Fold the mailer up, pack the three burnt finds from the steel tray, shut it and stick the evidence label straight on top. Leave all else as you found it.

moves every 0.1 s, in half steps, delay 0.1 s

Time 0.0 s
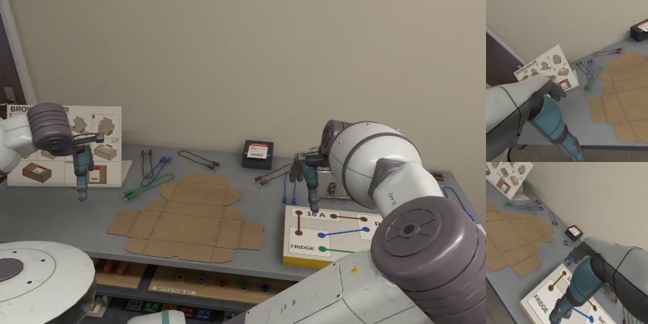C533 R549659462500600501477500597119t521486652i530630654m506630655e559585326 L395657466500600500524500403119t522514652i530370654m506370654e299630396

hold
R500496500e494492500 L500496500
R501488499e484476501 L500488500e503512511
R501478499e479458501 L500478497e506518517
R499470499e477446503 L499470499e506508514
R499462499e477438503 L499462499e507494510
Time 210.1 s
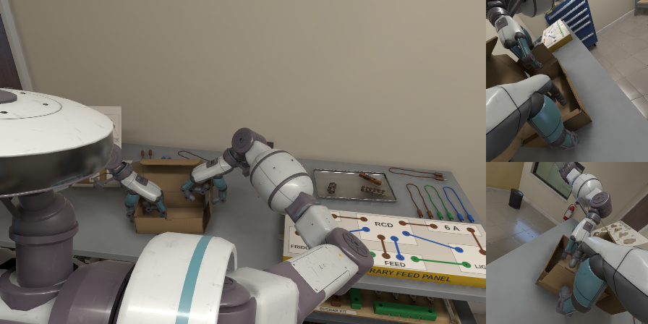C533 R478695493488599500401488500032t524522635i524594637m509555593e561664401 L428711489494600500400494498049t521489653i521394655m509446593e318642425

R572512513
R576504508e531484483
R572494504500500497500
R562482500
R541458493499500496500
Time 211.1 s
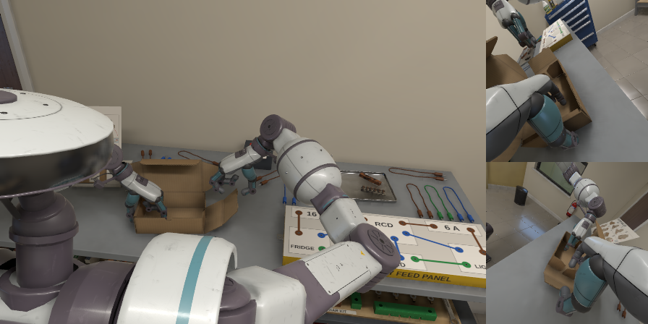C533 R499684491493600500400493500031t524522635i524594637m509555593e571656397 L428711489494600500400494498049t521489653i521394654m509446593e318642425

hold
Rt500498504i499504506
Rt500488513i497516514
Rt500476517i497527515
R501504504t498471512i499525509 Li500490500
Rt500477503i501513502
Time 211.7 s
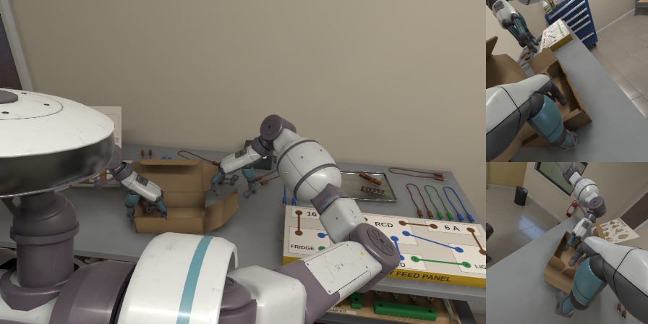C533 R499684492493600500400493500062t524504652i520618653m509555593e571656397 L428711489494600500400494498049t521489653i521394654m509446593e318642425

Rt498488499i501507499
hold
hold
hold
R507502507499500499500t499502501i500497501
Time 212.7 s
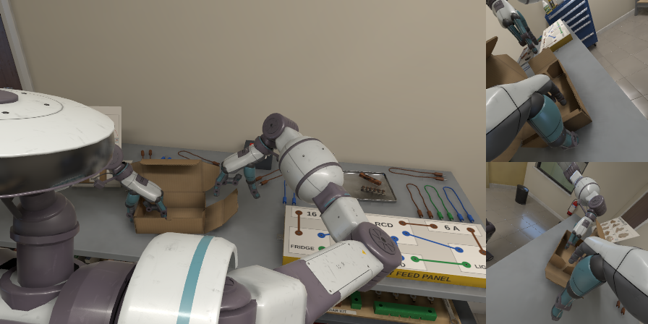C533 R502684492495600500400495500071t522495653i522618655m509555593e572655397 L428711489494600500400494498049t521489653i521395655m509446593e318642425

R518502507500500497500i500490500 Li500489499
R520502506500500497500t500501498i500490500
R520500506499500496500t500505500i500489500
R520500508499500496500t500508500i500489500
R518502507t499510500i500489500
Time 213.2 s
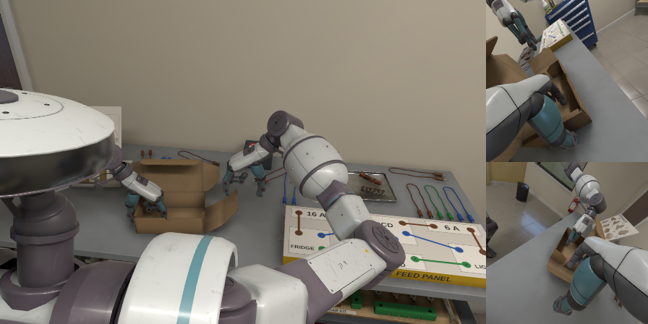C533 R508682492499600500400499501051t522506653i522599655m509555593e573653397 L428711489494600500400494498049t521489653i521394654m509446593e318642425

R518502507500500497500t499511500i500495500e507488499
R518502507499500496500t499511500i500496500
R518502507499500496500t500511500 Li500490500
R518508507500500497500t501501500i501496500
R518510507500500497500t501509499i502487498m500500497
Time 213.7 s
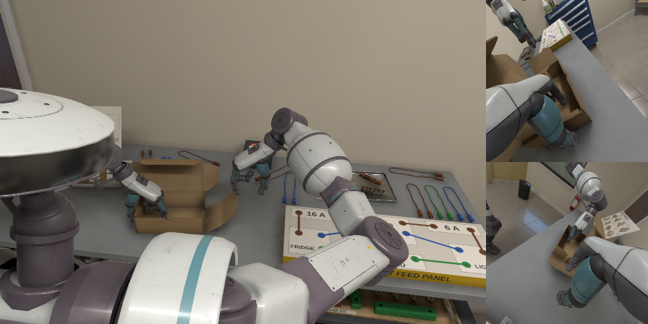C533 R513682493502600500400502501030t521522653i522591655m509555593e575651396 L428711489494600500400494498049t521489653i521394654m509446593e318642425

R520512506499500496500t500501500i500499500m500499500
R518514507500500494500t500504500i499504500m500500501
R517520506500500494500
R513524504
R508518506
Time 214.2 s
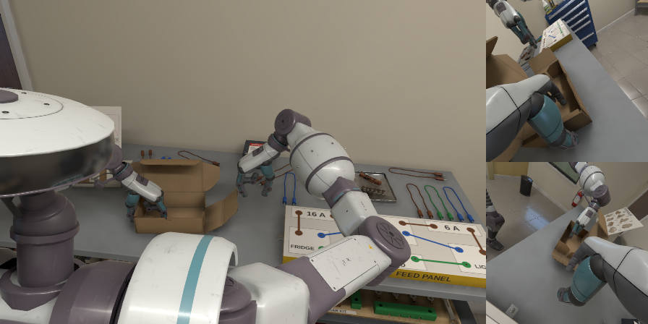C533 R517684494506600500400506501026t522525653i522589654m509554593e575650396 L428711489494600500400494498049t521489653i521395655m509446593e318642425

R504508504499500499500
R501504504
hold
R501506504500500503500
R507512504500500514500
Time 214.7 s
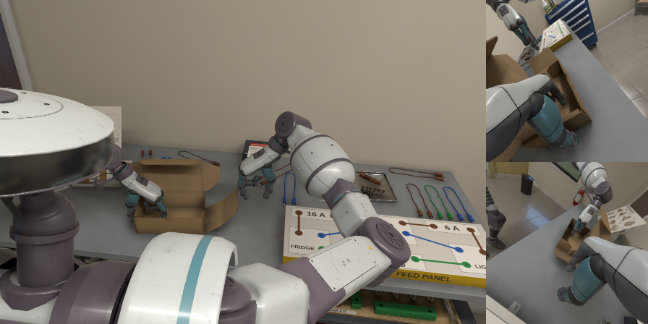C533 R518686494507600500400507501026t522526653i522590654m509555593e575651396 L428711489494600500400494498049t521489653i521395655m509446593e318642425

R513522504500500525500
R514532506500502528500
R511538506500502528500
R504548504500500517500
R499558504e494520492
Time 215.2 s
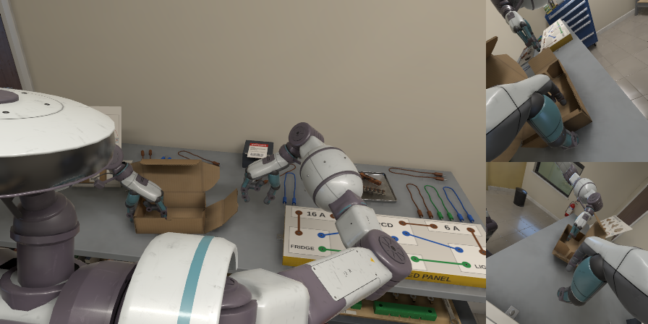C533 R519691494487599500401487501026t522526653i522590654m509555593e576657392 L428711489494600500400494498049t521489653i521395655m509446593e318642425

R492556506499500501500e493516496
R484550504500500503500e492518497
R470534501500500506500
R460516503500500508500
R453508501499500513500
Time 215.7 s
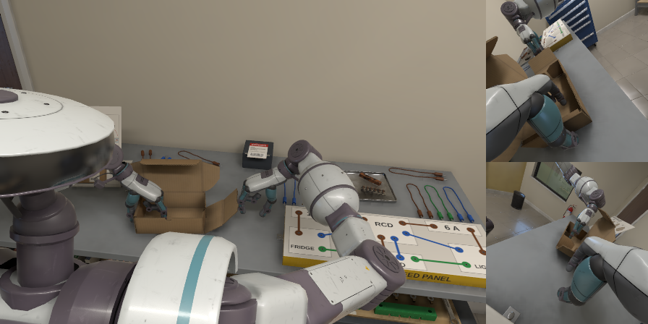C533 R514703494481598500402481501026t522526653i522590654m509555593e572664391 L428711489494600500400494498049t521489653i521395655m509446593e318642425

R451508501500500517500
R455504503500500523500
R455502503500500528500
R458500503500500531500
R460496503500500531500
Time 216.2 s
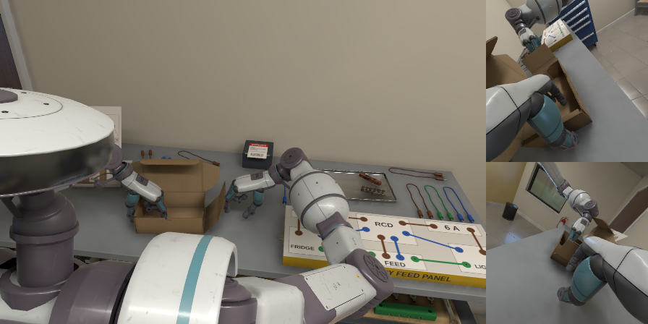C533 R500703493462593501407462501026t522526653i522590654m509555593e567672390 L428711489494600500400494498049t521489653i521395655m509446593e318642425

R463494503500500531500
R465494501499500530500e479528496
R466488503499500527500e482522499 Li499490499
R470486504500500520500i500501501
R483492503500500511500 Li499489499
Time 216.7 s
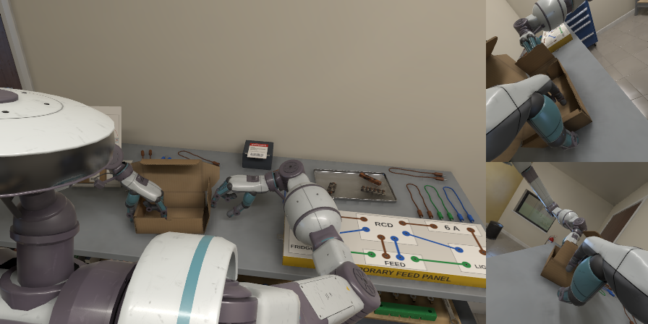C533 R490700493441581500419441501025t522526653i522589654m509555593e562678389 L428711489494600500400494498049t521489653i521395655m509446593e318642425

hold
hold
Li500490500
Ri499502500
hold
R499506504
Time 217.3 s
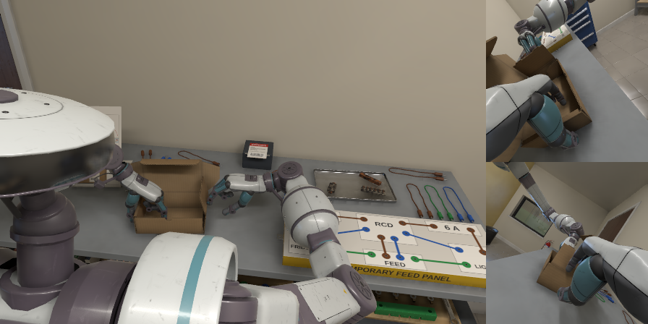C533 R488698493437578501422437501026t522526653i522590655m509555593e561680389 L428711489494600500400494498049t521489653i521395654m509446593e318642425

hold
hold
hold
R486498506499500501500i500501499
R470492507499500504500
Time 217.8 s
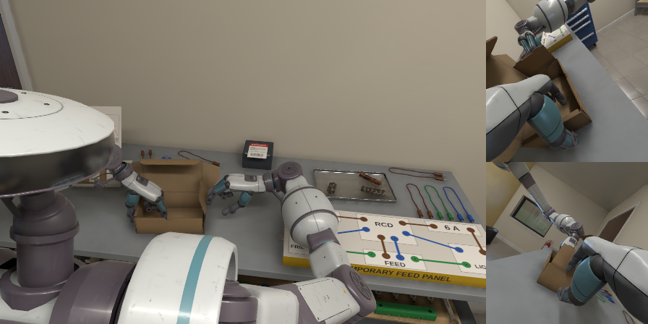C533 R487698493437577500423437501026t522526653i522589655m509555593e561680389 L428711489494600500400494498049t521489653i521395654m509446593e318642425

R460494506
R459502504 Li500489500
R459510501500500497500i499505501
R460518503500500494500i499506501
R467518504499500487500i499504501
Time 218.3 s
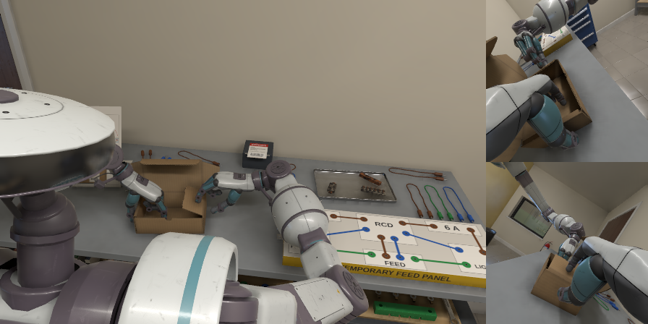C533 R476697493437578500422437501026t522526653i522591654m509555593e557682390 L428711489494600500400494498049t521489653i521395655m509446593e318642425

R476516504500500477500i499502501e508480511
R484514504501500470500e517468514
R489514503499500467500i500499500e516466518
R489516503499500467500t500503500i501497500e511466520
R490514504500500466500t500506499i501493499m500500497
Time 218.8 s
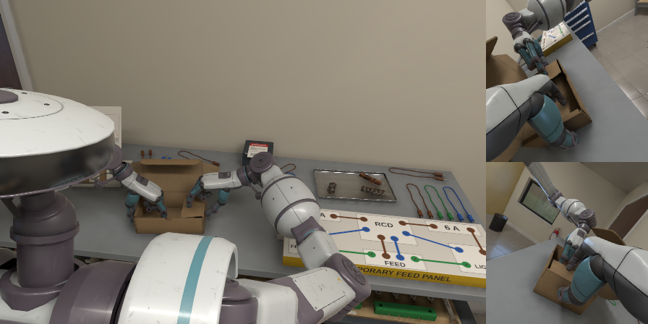C533 R472701493459591500409459501027t522526653i522592655m509555593e559675395 L428711489494600500400494498049t521489653i521395655m509446593e318642425

R492514506500500466500m500499496
R493516504500500469500t500506499i500495499m500499496
R496512504500500480500t500504500m500500496
Rt500502500i500499500m500500496 Li501489499
Rt500501500i500501500m500500497
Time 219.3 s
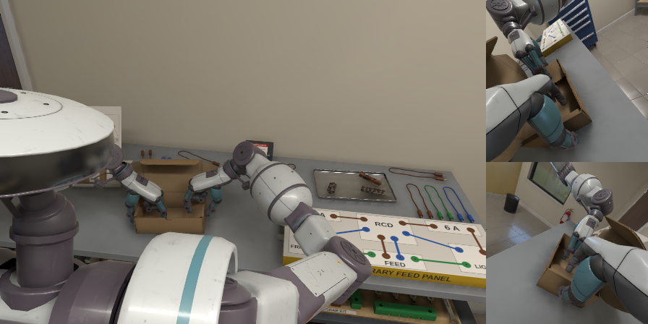C533 R472703493480598500402480501021t522529653i522587654m509554587e560668399 L428711489494600500400494498049t521489653i521395655m509446593e318642425

R501506504i500502500
Rt500501500m500500501
R499508504500500494500t500505499i500497500m500500502
R496512504499500482500 Li500490500
R494514506499500470500
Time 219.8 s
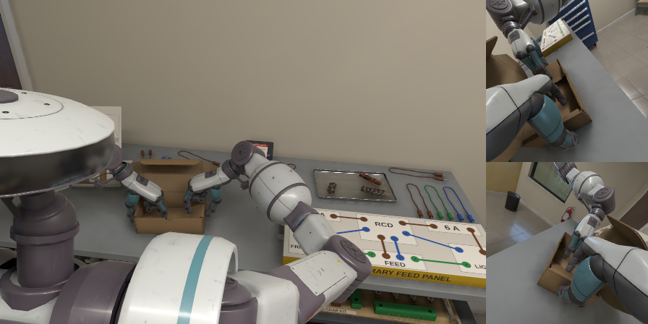C533 R472703493483599500401483501021t522529653i522588654m509554587e560668400 L428711489494600500400494497049t521489653i522394654m509446593e318642425

R496518504500500466500t500506500i500497500
R499518504500500466500t501507500i501496500
R500520503499500465500t501507499i501495499m500501499
R500516506499500473500t501508499i501493499m500501498
R501512504500500486500t501508498i501493499m500500497
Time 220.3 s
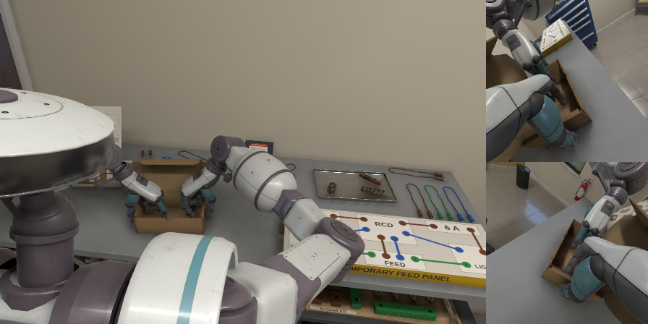C533 R472706493514599500401514501014t522534652i523583654m509554586e556661407 L428711489494600500400494497049t521489653i522394655m509446593e318642425

Rt501506499i500497500m500500496
Rt500503500i499500501m500500496
Rt500501500i499502500m500501497
Rt501507499i500497499m500500501 Li500490500
R501506504t501513497i501490498
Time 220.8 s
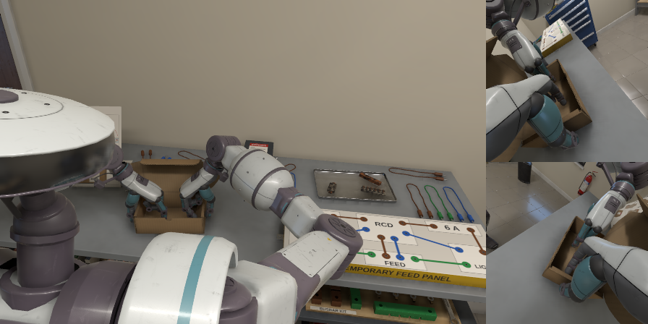C533 R473707493518598500402518501012t522536653i523581654m509555582e556659408 L428711489494600500400494497049t521489653i522394655m509446593e318642425

R504508504499500499500t502514497i502489498
Rt502515496i502488497
R504508504t502516496i502486497
Rt502517495i502485496
R506510503499500499500t502518495i502484496m500500499 Li499490499
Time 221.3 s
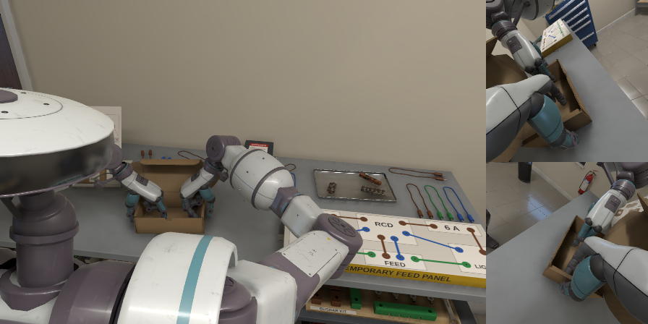C533 R473707493518598500402518501008t522539652i523579654m509555583e556659409 L428711489494600500400494498049t521489653i521394655m509446593e318642425

R506510503t502519494i502483495
R506510503t503520494i503482495
R508512503
R508512503499500499500t503521493i503480493m500501499 Li500491500
R508514503
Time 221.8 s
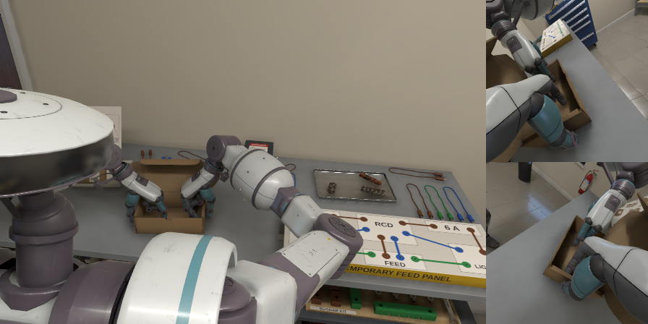C533 R474707493519598500402519501006t522540652i523579654m509555582e556659408 L428711489494600500400494498049t521489653i521394654m509446593e318642425

R510514501500500497500t504522493i504478493m500500498
R510514501t504523492i504478493
R510514501
R507514501497498497500t503522492i503479492m500501499
R506514500t503522492i503481493
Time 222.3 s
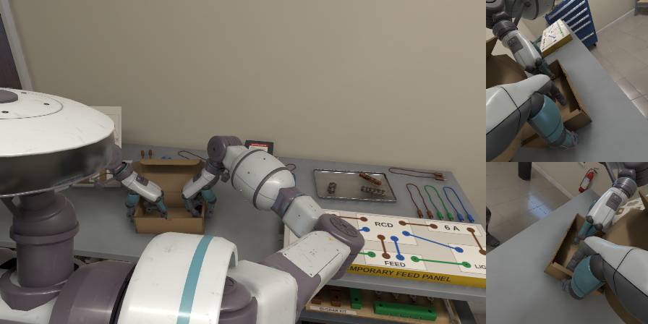C533 R475707493521598501402521501000t523546651i525571652m509556579e556659408 L428711489494600500400494498049t521489653i521395655m509446593e318642425

hold
Rt504522492
Ri503481493 Li501491500
Ri503480492
R504514501499500504500t504517494i503484494m500500499
R506516503499500507500t504514496i502488496e510504490
R507518501499500510500t504511497i502490497
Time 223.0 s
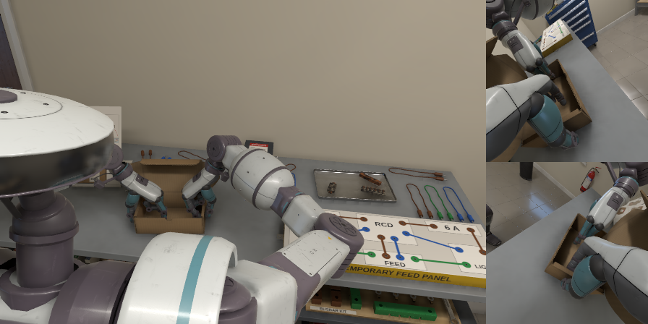C533 R476707493520598500402520501000t522547651i524572653m509556579e556659408 L428711489494600500400494498049t521489653i521394655m509446593e318642425

R507518501497500511500t503510497i501492497
R507520501499500513500t503509497i501493498
R508520503499500513500t503508497i500495498m500499501
R510520501499502510500t503508498i500496499
Ri500497499
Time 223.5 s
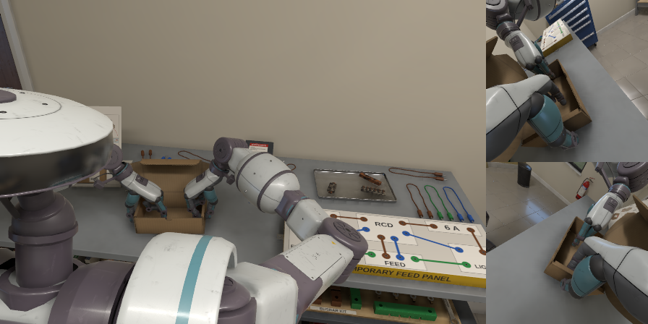C533 R475708493511599501401511500000t523545652i525571653m509558577e558661406 L428711489494600500400494497049t521489653i521394655m509446593e318642425

Li500492499
Rt498508498i501496499
Li501498500
R501516504497500503500 Li501500501
Ri500498499 Li501501501
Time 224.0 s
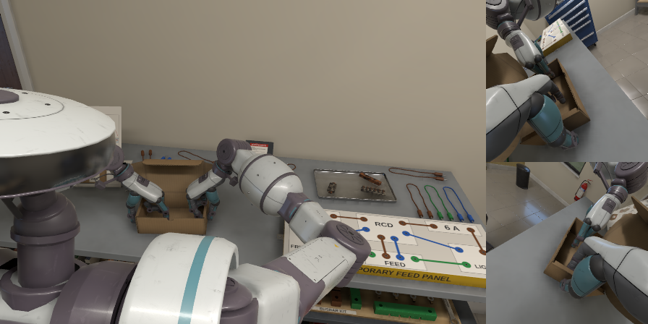C533 R476708492510599501401510501000t523544652i525570653m509557577e559661405 L429712489494600500400494498052t521489653i521388654m509446593e318642425

Rt499508497 Li501503501
R507510504499500507500t500503499i500499500m500500501 Li501504501
R513502504497502511500t501500500i501500500 Li501505501
R518494504497502514500t500499500i500501500 Li501506501
R521488504499502516500 Li501507501
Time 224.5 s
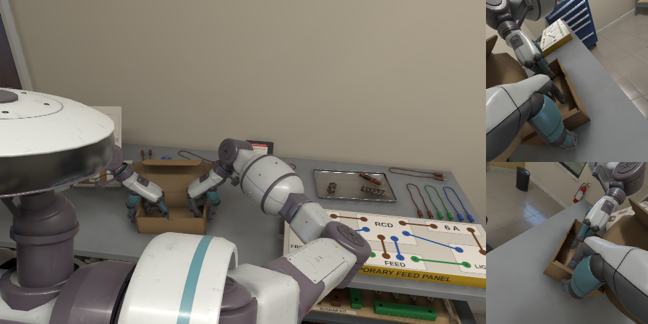C533 R477707492506600500400506501001t524543652i525571653m509558578e560662403 L429712489494600500400494498052t521489653i521389654m509446593e318642425

R520484503500502514500t500498500i500499499 Li501508501
R517480503500502514500t500497500i501498499 Li501509501
R514472503499502513500t499492501i500500499m500499503 Li501509500
R513466504499502513500t499489501i499505499m500499507 Li501510500
R513458504497506511500t499487501i498510499m500500507 Li502511500
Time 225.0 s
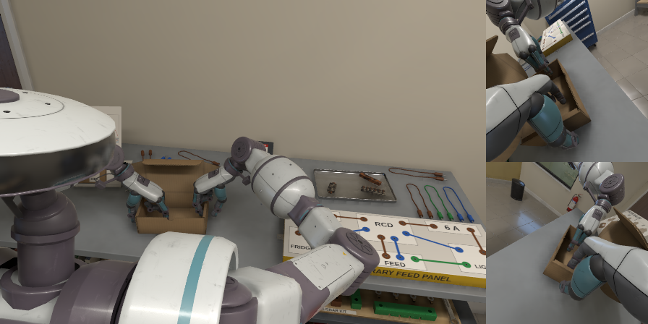C533 R480701492494600500400494503012t523537653i524582655m509556580e564662400 L429711489494600500400494498051t521489653i521390654m509446593e319642425

R513454501493510510500t499487500i497514499m500500507
R517460500482524507500t499488500i497516499m500499506e520484491 Li502511501
R523474497470538507500t499488500i499512500m500499506e527486484 Li501511501
R528480494467546507500t500488500i500509501m500499505 Li502512501
R527480493466548509500t500491500
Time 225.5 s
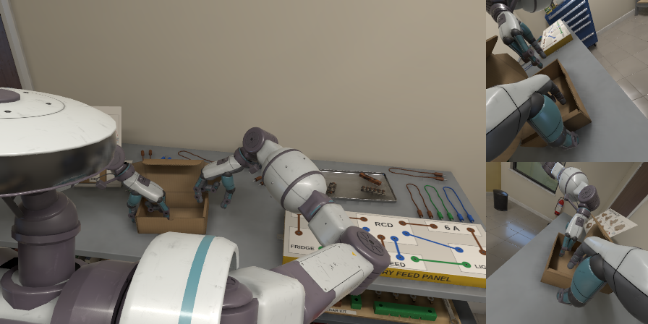C533 R485691491486598487404489526041t521518653i521603654m509555591e570659397 L430711489494600500400494498050t521489653i521392654m509446593e319642425

R527478493465550507500i500501501 Li502513501
R524480490465548507500i500499500 Li502514501
R523484491467548510500t500499500
R524488496472548514500 Li502514500
R530494504476546521500e535506450
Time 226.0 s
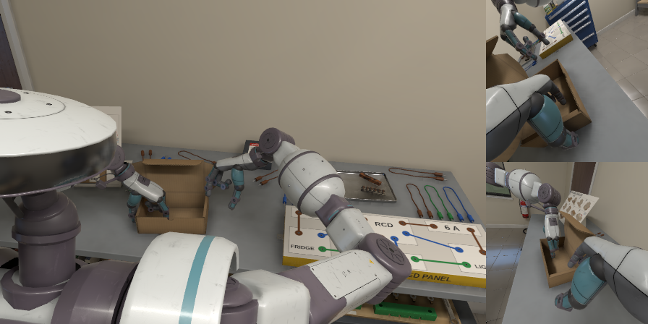C533 R490685487470590469423496564048t521511653i521605655m509555593e576658390 L430711489494600500400494498050t521489653i521392655m509446593e319642425

R534500511482546530500e535514442 Li502515500
R533506513484548533500 Li502515500
R531508514486548534500 Li502515500
R530506516486548534500 Li502515500
R528504517486548534500
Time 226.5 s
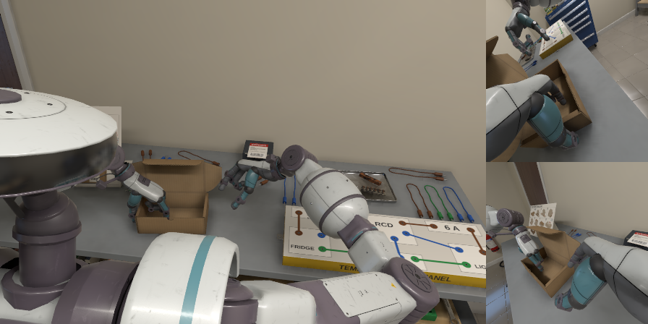C533 R497683489436573475459495591049t521511653i521605655m509555593e585662375 L430711489495600500400495498050t521489653i521393655m509446593e319642425

R524502521487546533500 Li502516500
R517502525487544530500
R504504547490530521500e497506497
R492504568497514508500
R473504566 Li503516500
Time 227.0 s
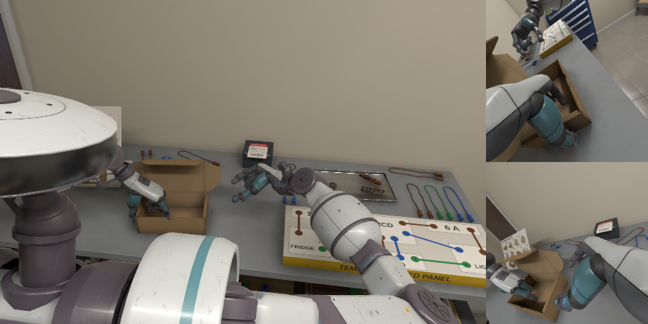C533 R502682498413550498498500600049t521511653i521605655m509555593e587666367 L430711489494600500400494498049t521489653i521395655m509446593e319642425

R456504547
R446504520
R445502499
R459502479500500500500 Li501513500
R477504463
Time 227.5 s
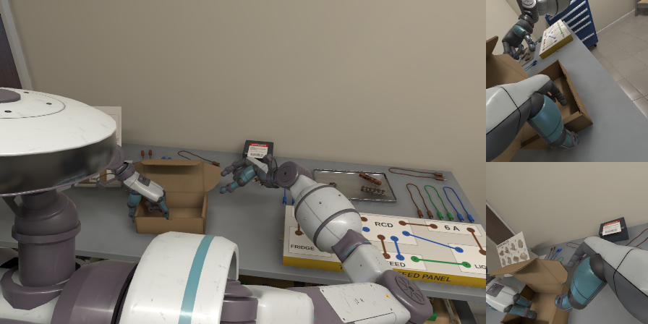C533 R490682504413550499499500600049t521511653i521605655m509555593e582668373 L430711489494600500400494498048t521489653i522396655m509446593e319642426

R490504453
R491504449e528488463
R487502453i501499500 Li502512500
R476502459
R460502472i501496501 Li502511500
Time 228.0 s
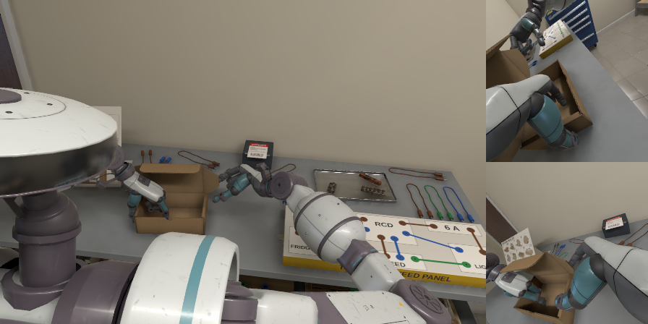C533 R488682493413550500500500600050t521511653i520608654m509555593e588666366 L430711489494600500400494498048t521489653i521396655m509446593e319642425

R452502486i501495501
R448502501
R448502516i502496500 Li501509501
R449504528 Li501508501
R456504535 Li501507501
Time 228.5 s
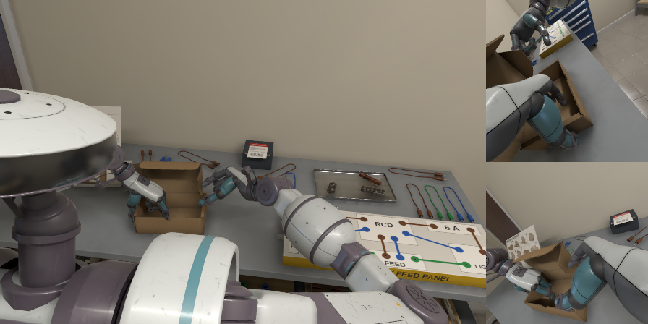C533 R475682490413550500499500600048t521511653i522604655m509555593e584669370 L430711489494600500400494498048t521490653i522398655m509446593e319642426

R466504537
R479504535i500501500e480500531 Li501506500
R494504520i500502500
R508504500i499503500 Li501505500
R527504479i499504500
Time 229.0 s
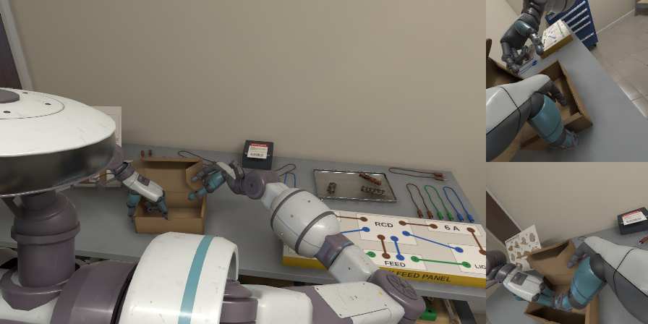C533 R469682496413550499499500600047t522511653i522602655m509555593e580669376 L429711489494600500400494498048t521490653i522397655m509446593e319642425

R544504465
R562504463i499504499 Li501505500
R576504469 Li501504500
R583502476i500501500
R583502482i500499501
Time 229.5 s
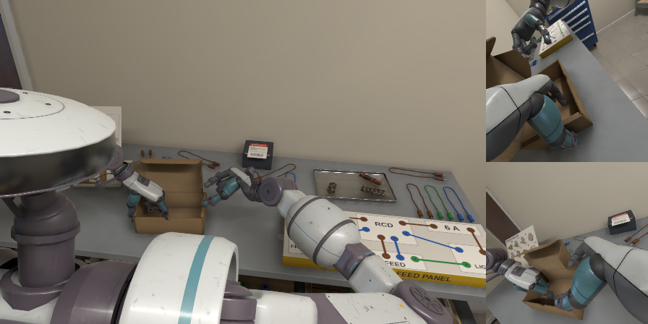C533 R485682487413550500499500600050t521511653i521607654m509555593e591665361 L429711489494600500400494498048t521490653i522397654m509446593e318642425

R557504489 Li501503501
R523504497i500499500
hold
Li501502501
hold
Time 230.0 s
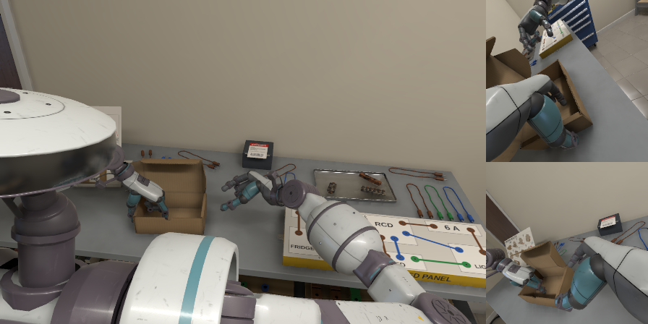C533 R494682484413550499499500600049t521511653i521606655m509555593e593664356 L429711489494600500400494498048t521490653i522396654m509446593e318642425

hold
hold
R500502506 Li500502501
hold
Li500501501
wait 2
